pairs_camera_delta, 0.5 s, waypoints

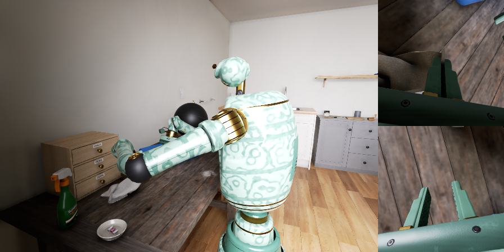R -139 179 1189, -28 94 -21, -87 -16 46, 33. L -246 219 1075, 21 57 80, 93 -36 1, 3. Base. Camera 539, 0 -98 -19

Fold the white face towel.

R: position x=+28 y=-4 z=+7 rotation rx=-0.6 ry=-2.2 rz=+0.0 | L: position x=+50 y=-5 z=+0 rotation rx=+2.5 ry=+10.7 rz=+15.2 grip=+1 | base forward=+0 left=+0 turn_left=+0.0
